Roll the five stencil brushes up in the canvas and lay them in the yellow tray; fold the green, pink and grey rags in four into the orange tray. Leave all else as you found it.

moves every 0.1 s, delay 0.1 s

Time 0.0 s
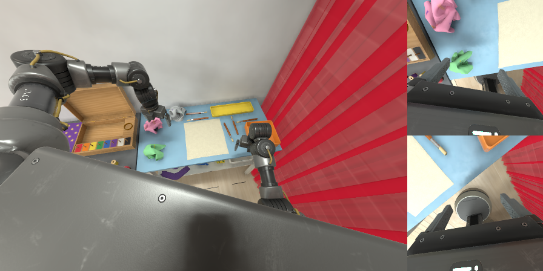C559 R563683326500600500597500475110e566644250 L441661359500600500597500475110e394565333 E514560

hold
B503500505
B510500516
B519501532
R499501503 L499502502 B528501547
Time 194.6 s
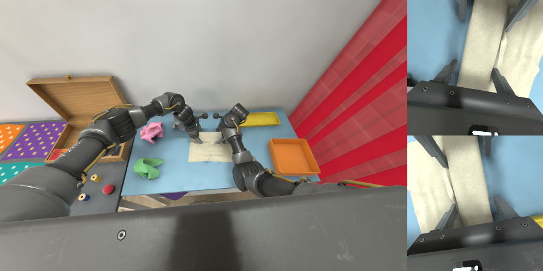C557 R523675357462593500499500600081e546635287 L499675357537593501501501400079e431595316 E495557

R500500500500500499497 L500500500500500500497
L500500500501500500497
R500500500500500500497 L500500500501500500497
L500500500500500500497
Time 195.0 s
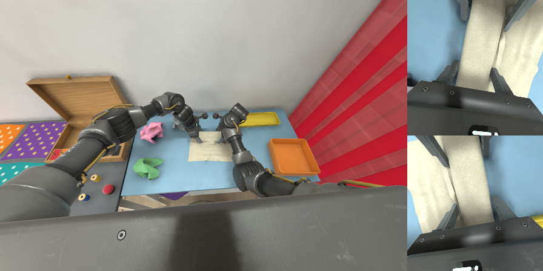C557 R523675357463593500499500600076e546635287 L499675357537593502501501400073e431595316 E495557

R500500500500500500497 L500500500500500500497
hold
R500500500500500500497 L500501500500500500497
L500500500500500500497
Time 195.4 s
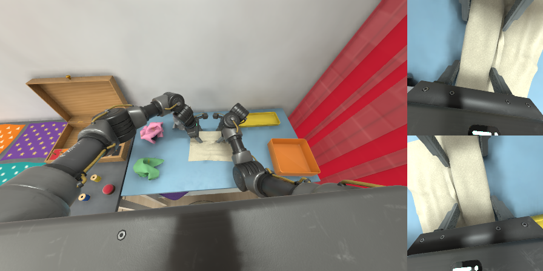C557 R523675357463593500499500600070e546635287 L499675357537593502501502400069e430595316 E495557

R500500500500500500497 L500500500500500500497
hold
R500500499500500500497 L500500500500500500497
hold
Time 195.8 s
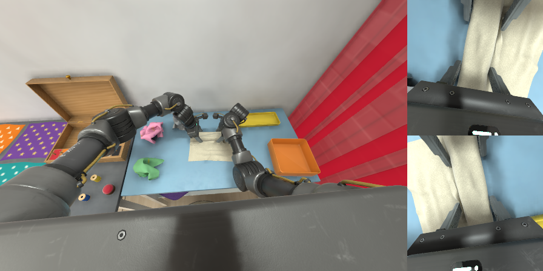C557 R523675357463593500499500600064e546635287 L499675357537593502501501400063e431595316 E495557

R500500500500500500497 L500500500500500500497
R500500500500500500504 L500500500500500500506
R500500501 L500500501
R500500501500500500497
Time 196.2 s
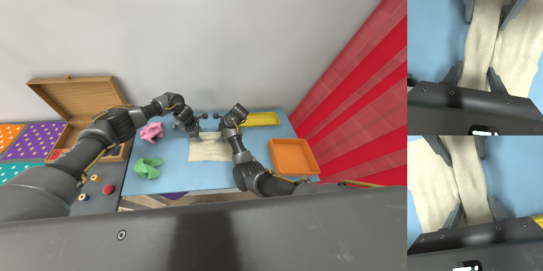C557 R523675357463593500499500600062e546635287 L499675357537593502501501400058e431595316 E495557

R500499502 L500499501500500500495
R500500502501500500488 L500499502500500500488
R500500503 L500500503
R500500503500500500490 L500500503500500500485
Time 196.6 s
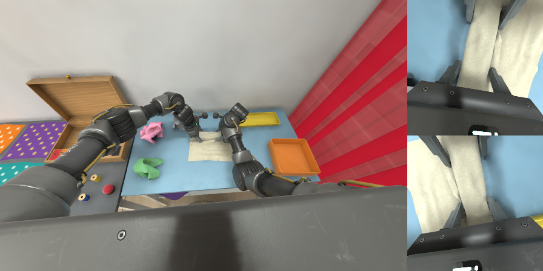C557 R523675358463593500499499600055e546635287 L499675358537593502501501400063e431594316 E495557

R499500504500500500490 L500500504
R499500504500500500496 L500500504500500500492
R499500503 L500500503
R500500503 L499500503
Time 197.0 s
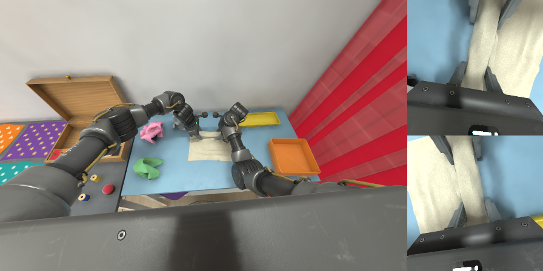C557 R523675359463593500499499600041e545634288 L499675359537593501501501400040e433594316 E495557

hold
L500500501
hold
L500500500500500500503
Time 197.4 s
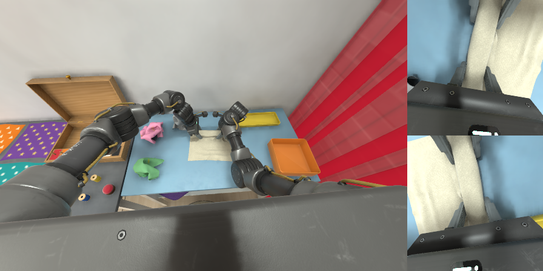C557 R523675360463593500499499600041e544633289 L499675360537593501501501400040e433593316 E495557

hold
hold
L500500500500500500497
R500500500500500500492 L500500500500500500490
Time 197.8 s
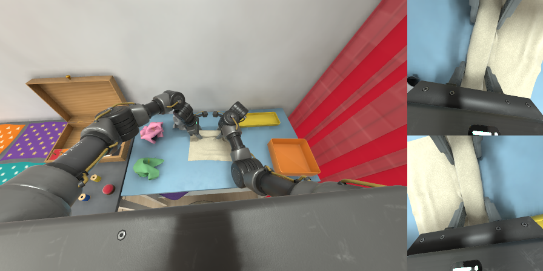C557 R523675360463593500499499600041e544633289 L499675360537593501501501400043e433593316 E495557

L500500500500500500490
R499500501500500500490 L500500501500500500490
R499500502 L500500502500500500495
R500500503500500500490 L500500503500500500490
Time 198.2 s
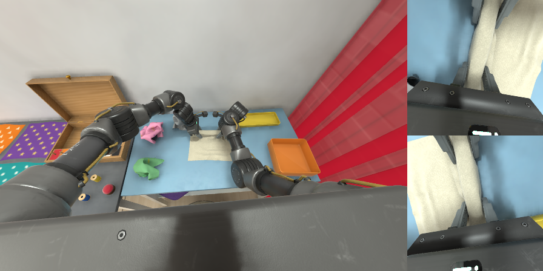C557 R523675360463593500499499600031e544633289 L499675360537593501501501400033e434593317 E495557

R500500503500500500490
R500501502500500500490 L500501502
R500501502500500500497
hold
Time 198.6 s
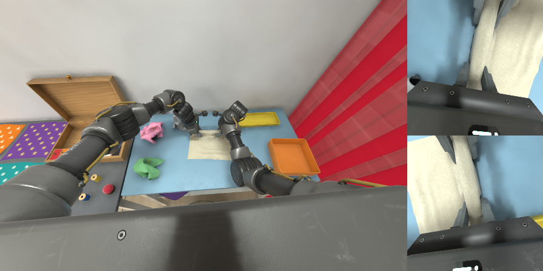C557 R523675361462593500499499600025e544633291 L499675361537593501501501400027e434593317 E495557

L500502501500500500509
hold
L499502501501500501507
hold
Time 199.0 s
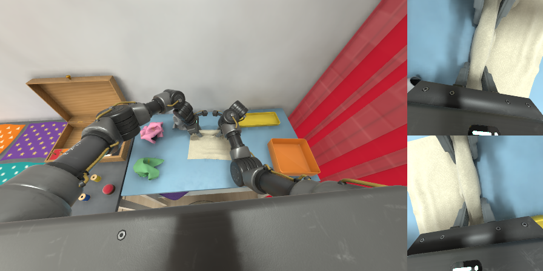C557 R523675361462593500499499600026e543632290 L499675361538593501501501400028e435593317 E495557

L500501500
hold
hold
hold
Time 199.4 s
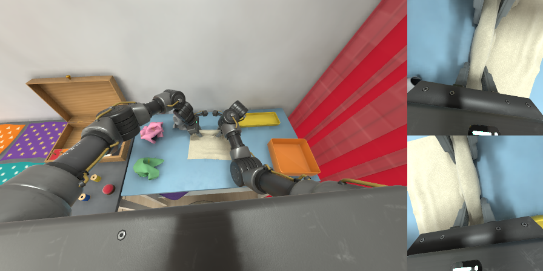C557 R523675361463593500499499600026e544632290 L499675361537593502501502400027e434593317 E495557

hold
R501501500500500495500
R502500500501500491500
R502499500505501489500 L500500499505500500500
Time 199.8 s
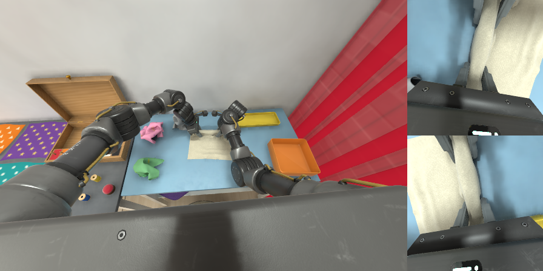C557 R523675361467594501499499600026e544633290 L499675361537593502501502400027e434593317 E495557

R502499499509501488500 L500499499510500500500
R501498497512501489500e518509491 L499498498512500500500
R502498497512501489500 L500498497512500500500
R502498498512502489496 L500498497512500500500
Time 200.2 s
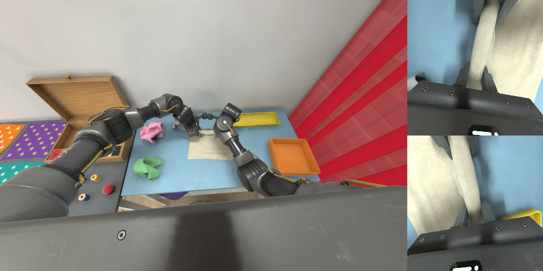C557 R524674361483597514500485599026e551636288 L499674361537592514501515401027e428596315 E495557

R502499497512502490508 L501498498512500500500
R501498497512501494500 L501498498512500500500e483506493
R500498497512500498500 L500498497512500500500
R500498497512500499500 L500498497512500500500
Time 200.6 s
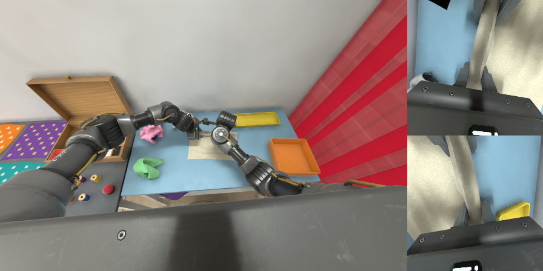C557 R524674360494595532500468595026e559638285 L499674360536588530501532405027e420599312 E495557

R500498497512500500500 L500498497512500500500
R500499497512500500500 L501498498513500499500
R500499497512500500500 L500499497513500499500
R500498497513500500500 L500498497513500500490
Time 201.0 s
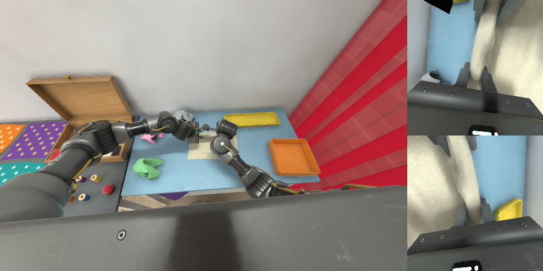C557 R524673359494588548500452588025e559643276 L499673359537581545501549413026e414602308 E495557

R500498498513500500500 L500498497512500500500
R501498498513499501510 L501498497512500500510
R501499498512498503500 L501501497511500500506
R500500498 L500501499507500500500
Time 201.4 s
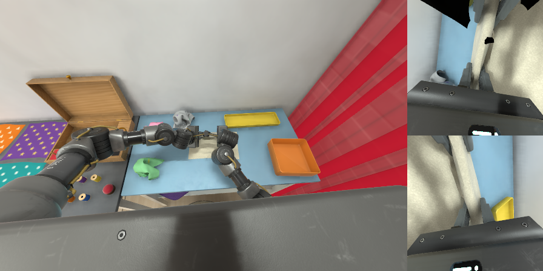C557 R524672358493578562499437578024e556647261 L499672357536572559501563423023e410606305 E495557

hold
R500499500501500500500 L500500500
R500500500
hold
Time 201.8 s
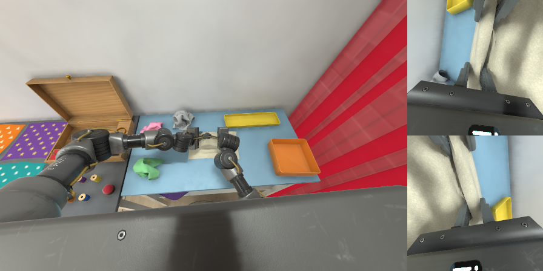C557 R524672357491575566500434575024e555648254 L499672357536570562501566425025e409607304 E495557

R500500500500500500497
L500500500
R500500500
hold
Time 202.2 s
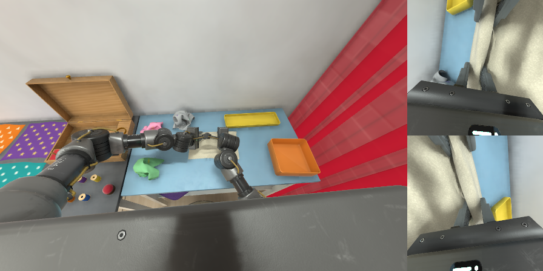C557 R524672357491575566500434575025e555648254 L499672357536570562501566425025e409607304 E495557

hold
R500500501500500500506 L500499501500500500506
R500500502 L501498502499500500500
R500500502499499500500 L501498502
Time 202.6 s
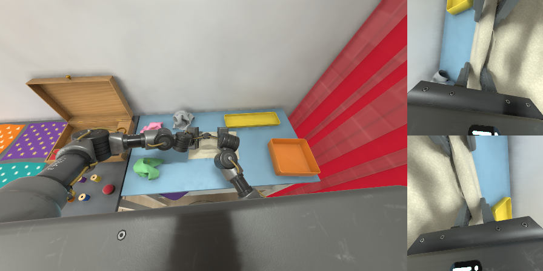C557 R524672358491575566500434575029e555648254 L499672358536570562501566425026e409607304 E495557

hold
R500499500500500500500e520501508
Re538501516
Re545498521
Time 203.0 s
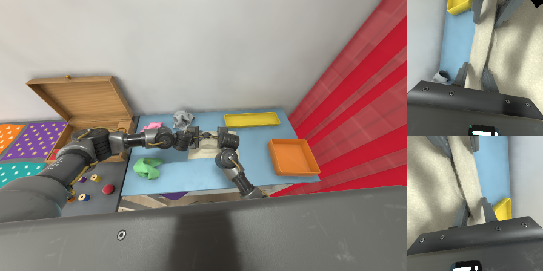C557 R524672358491575565499434575031e558648256 L499672358537570561501566425031e410606304 E495557

Re543495521
Re540493522
Re536492521
Re532490521
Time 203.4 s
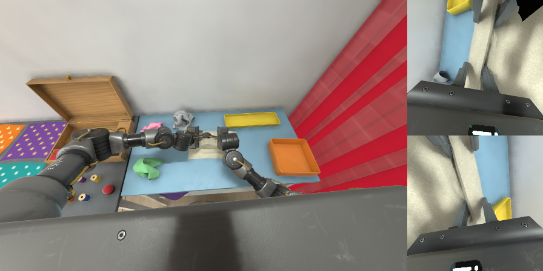C557 R524672358491575566499434575031e576646265 L499672358536570561501566425031e409606304 E495557

Re529488519
Re526487518
Re523487518
R500500500500499501503e517491512 L499500500500500500503
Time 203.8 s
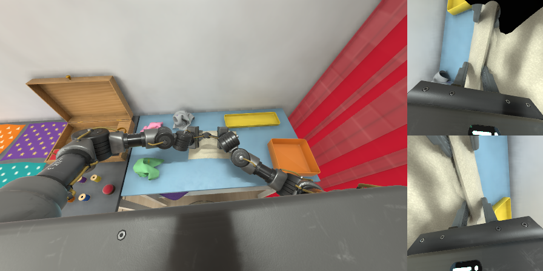C557 R524672358491575566499434575031e589641275 L499672358536570561501566425031e409606304 E495557

R504499501e510498499 L495500501
R508499501499498502500e504505487 L491499501
R511499501499497503500e500509477 L488499501
R514499502500497504500e497511473 L485500500
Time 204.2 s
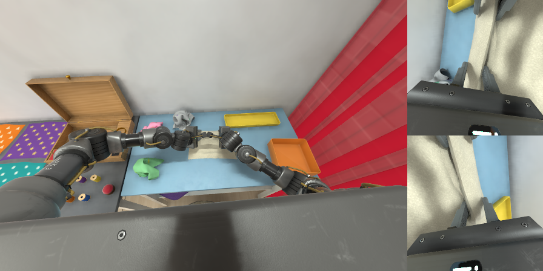C557 R527672359489575565499435576034e594639276 L497671358536570561501566425034e408606304 E495557

R516499502500497504500e495510473 L483500501
R517500502500497503500e496508477 L483500500
R517500501501497503500 L482500500
R518500500501497504500 L482500499
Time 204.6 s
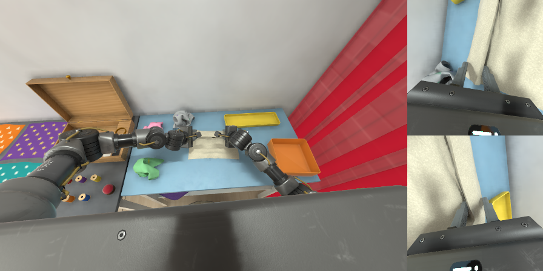C557 R534672359482574564499435576034e592643266 L490671358536570561501566425034e402605302 E495557

R518499500500497504500 L482500499
R518499498499497504500 L483500498
R517500495500497503500 L483500497
R516500492500497503500 L483500497
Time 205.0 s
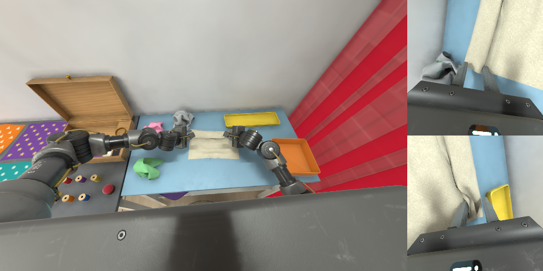C557 R541671359475573563500434575034e594644261 L482671358536570561501566425034e396603300 E495557

R515500488500496503500 L485500495
R515497484500496504500 L487498490
R513492480500497504500 L490492484
R509489482500498503500e514496489 L493489483e486493494
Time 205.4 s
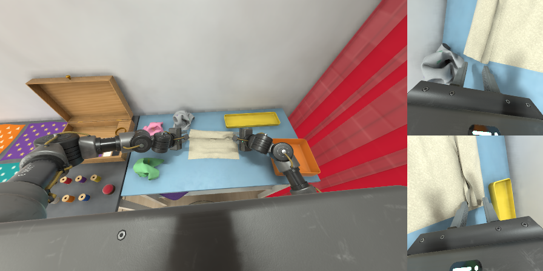C557 R548671353468571562499434575034e601642256 L476671354536570561501566425034e390602296 E495557

R505494489e507498495 L496493489
Re502499500
hold
hold
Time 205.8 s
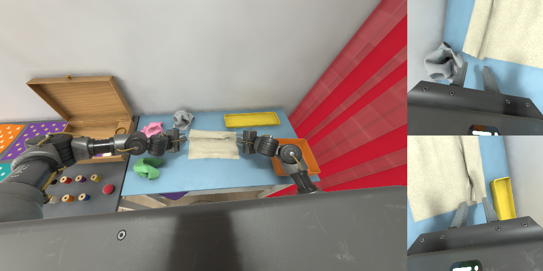C557 R550668349466571562499434575034e605641253 L475668351536570561501566425034e386601295 E495557

hold
hold
R500496500e500497500 L500497500e499496500
R500490500e500490500 L500490501e499489500
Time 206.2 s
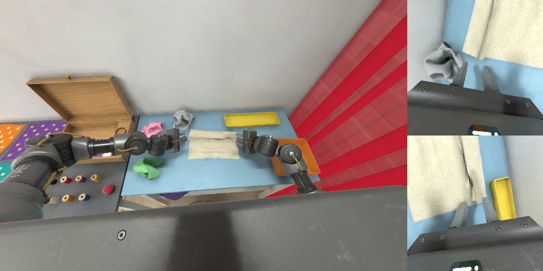C557 R550668349466571562499434575034e605641253 L475668351536570561501566425034e386601295 E495557

R500482500e500482501 L500482500e499482500
R500476499e501478503 L500476499e499477500
R500473499e502477505 L500473499e498476501
R500475500e501478504 L500475500e499477500
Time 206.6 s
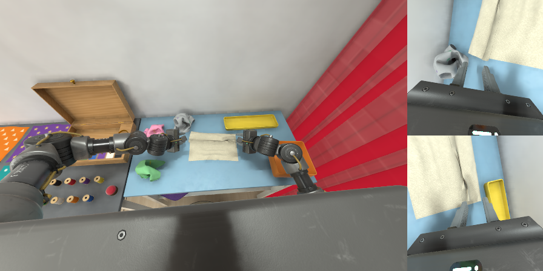C557 R550667349466571562499434575034e605642254 L475667351536570561501566425034e386601295 E495557

R500480501e500479501 L500480501e499479499
R500480501e499479500 L500481501e500479499
R500480500e499479500 L500480500e500479499
R500478499e500479500 L500479499e499479499
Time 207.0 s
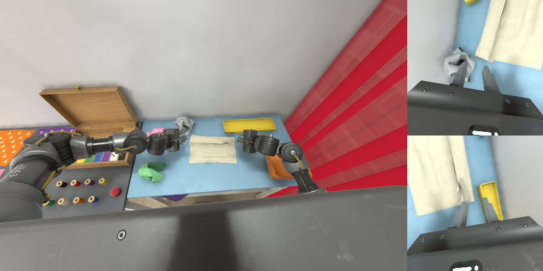C557 R550667349466571562499434575034e605642254 L475667351536570561501566425034e386601295 E495557

R500480499e500479500 L500480499e499479499
R500485500e497481496 L500485500e501481499
R500493500e497488496 L500493500e501489499
Re498496498
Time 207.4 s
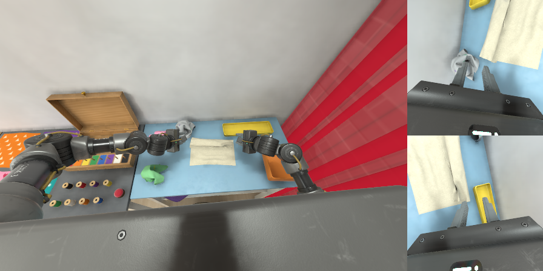C557 R550668349466571562499434575034e605642254 L475668351536570561501566425034e386601295 E495557

L500500500
hold
R500500500
hold
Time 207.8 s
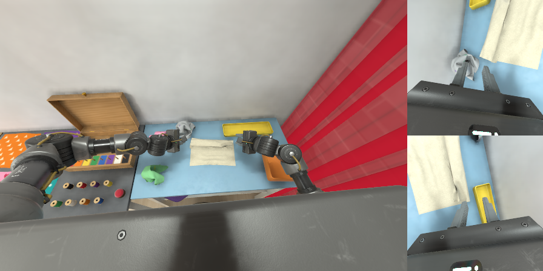C557 R550668349466571562499434575034e604641253 L475668351536570561501566425034e386601295 E495557

R500500499499500501500 L500500499500500499500
R500501498498502501500 L500501498499498499500
R500502496496505502500 L501503495496494498500
R499504493493509503500 L503504492494491497500
R500506490491512505500 L504505489492488496500
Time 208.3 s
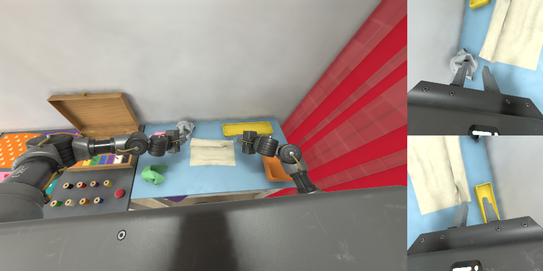C557 R550669348466572561503437577034e604641253 L475669350535571561505564423034e387602295 E495557

R500507489490514505503 L505506487491486496500
R500508488490514505500 L505507487491485496500
R499507489490514505500 L504507487490485496503
R499508488489514505500 L505507487490485495500
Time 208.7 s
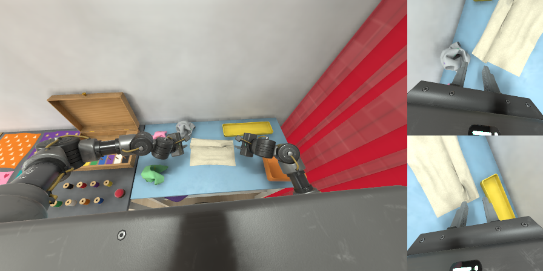C557 R550672344472578556523448583037e601642253 L477672345528576558524553419034e391606295 E495557

R499507489489514505500e496499513 L504507487490485495500
R499508489489514505500e504496516 L504508486490485496500
R500508488489513505500e509493519 L505508487490485496500
R500508488490513506500e510492519 L506507487490485496500
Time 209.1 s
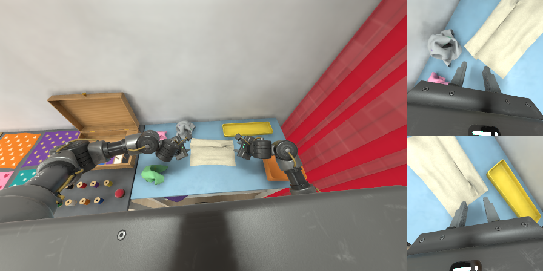C557 R549675339477584549543464583037e600642258 L478675339522583552545539419037e397611294 E495557

R499507488490514506503e511491521 L505507486490485496500
R498508488489514505500e515487526 L505507486491485496503
R498508489489514505500e520481529 L504508487491485496500
R498509490489515504500e520479531 L505508489491485496500e519505504
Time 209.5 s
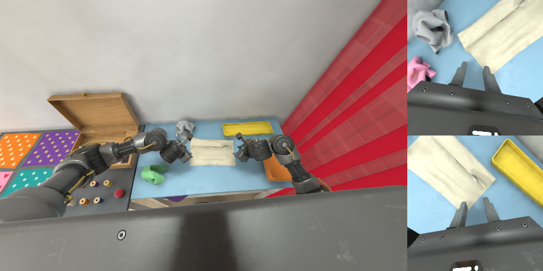C557 R549678334479589541561479576040e604638266 L481678333517588544564525427040e405617294 E495557

R499509491490515503500e516478534 L505508490490485497500e520500509
R499510493490515501500e511477537 L504509492490485499500e520495513
R498510494490516500500e506476538 L504511493490485500500e520493514
R498510494491516499500e501476538 L503511495491484500500e519491514
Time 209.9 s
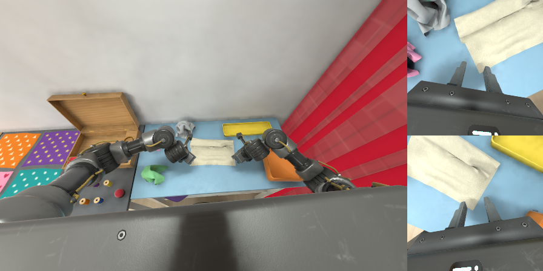C557 R548682330484593532577492563040e611629280 L482681329512593535579512440040e412617297 E495557

R498510494491516499500e498478535 L503511495491484500500e518491514
R498510494491516499500e494481531 L503511495491484500500e518491513
R498510494491516499500e491484527 L504511495490484500500e517491511
R498510494491515499500e490487523 L503510495490484500500e516492510
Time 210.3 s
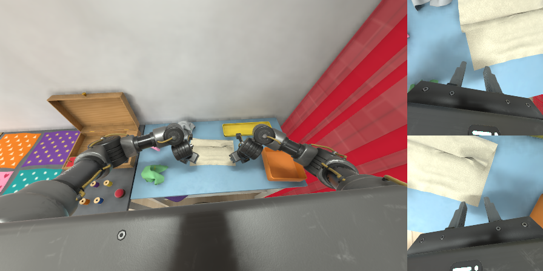C557 R547687328492597523590498543040e611621294 L484686327506597525591505459040e420614302 E495557

R498510494491515499500e489490520 L504510495491485500497e515492509
R498510494491516499500e488492517 L504510495491485500500e514492508
R498510494491516499497e488494514 L504510495491485500497e514493507
R497509494491515499500e489494512 L504509495491485500500e512493507
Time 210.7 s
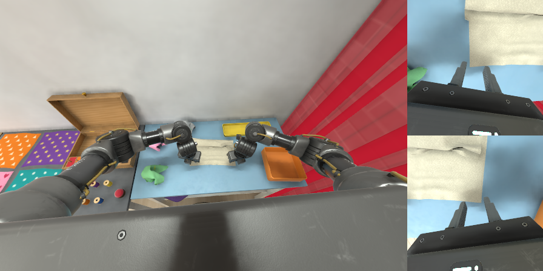C557 R547691325497599511598500522040e606616302 L486691325501599512598501480037e427611306 E495557

R497507494492513499497e491494511 L503508496492487500500e510493506
R498505496495509500500e495494508 L502506497495491500500e507494505
R499503498497505500500e498495506 L501503498497495500500e504495504
R500501499 L501501499
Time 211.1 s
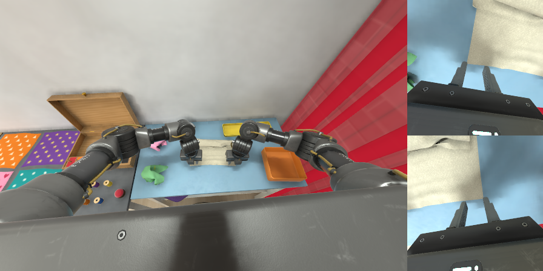C557 R546694323499600501600501503037e603614307 L487694323500600501600500499037e431608308 E495557

hold
hold
hold
R500501500 L500501500
R499503500e500496503 L500503500
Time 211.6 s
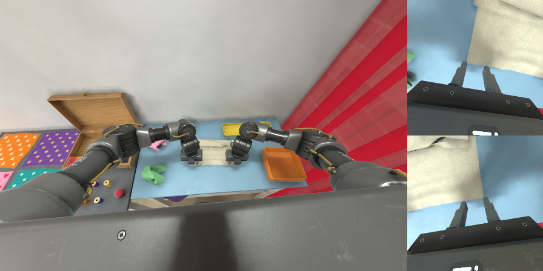C557 R546695323500600500600500502037e602613308 L487695323500600500600500500037e432607309 E495557

R499507501e498496504 L500506500
R499510502500500500497e497498503 L500510500500500500497
R498511501e497502500 L500512500
R498510501e497503499 L499511500
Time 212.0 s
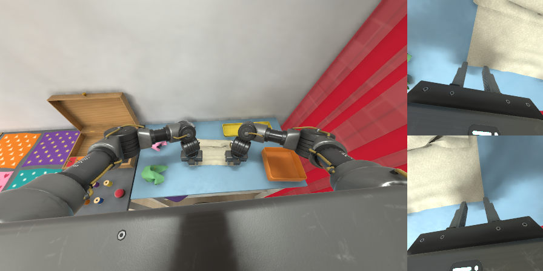C557 R545698323500600499600500501037e602612309 L487698323500600500600500500034e432608308 E495557

R499508500 L500507500
R499505500 L500504499
hold
L500501500
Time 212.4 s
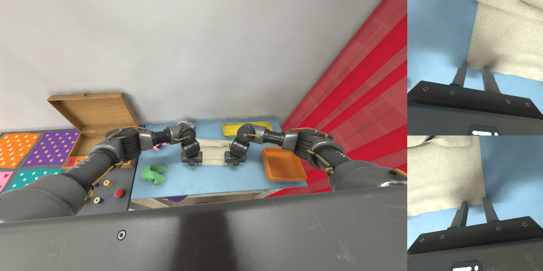C557 R545701324500600499600500502034e601613308 L487701323500600500600500500034e433610307 E495557

hold
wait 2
R500501500 L500501500
R500502500 L500502500
R500502500 L500502500
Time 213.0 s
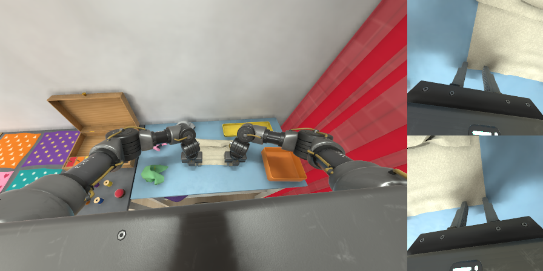C557 R545701324500600499600500501034e601613308 L487701323500600500600500500034e433610307 E495557

R500502500 L500502500
R500502500 L500502499
R500503500 L500503499
hold
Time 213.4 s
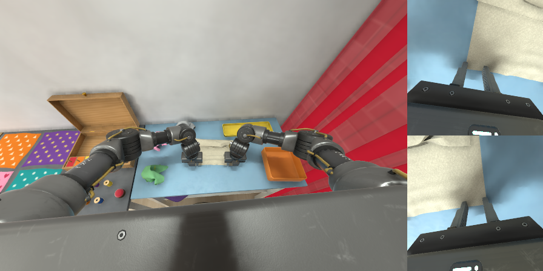C557 R545702324500600500600500501034e601614308 L487702323500600500600500500034e433610307 E495557

R500502500500500500493 L500503500500500500493
R499502500
R498502500500500500490 L501502500500500500490
R498502500 L501502500
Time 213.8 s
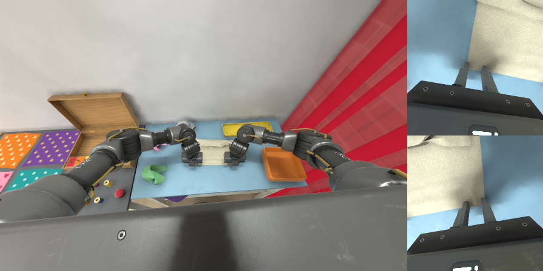C557 R544702324500600500600500501024e600614308 L488702323500600500600500500025e433610307 E495557

R498502500500500500493 L501502500500500500493
R497502500 L502502500
R498502500500500500495 L502502500499500500495
R498502500 L502502500
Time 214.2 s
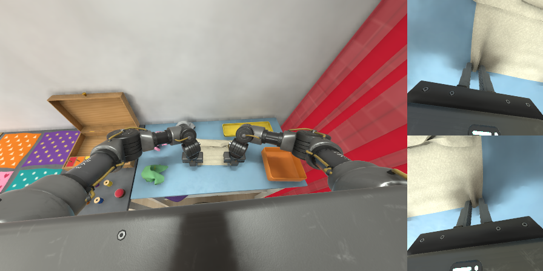C557 R543702324500600500600500501013e599614309 L488702323501600500600499500014e434610307 E495557

R498502500499500500496 L502502500500500500496
hold
R498502500500500500497 L502502499500500500497
R497502500
